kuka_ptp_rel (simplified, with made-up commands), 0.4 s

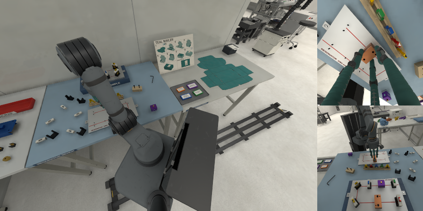R joints 18 7 13 120 -14 55 95, 476 -172 62, 1 0 -100, 71 -70 0, 43. Torso joints 700. Base. Camera -32 101 664, 22 -54 -81, -92 -38 0

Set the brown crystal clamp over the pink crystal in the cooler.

PTP_REL {A1 -0.02, A2 0.05, A3 0.63, A4 -0.20, A5 0.14, A6 -0.46, A7 0.10}
GRIP(33.7)
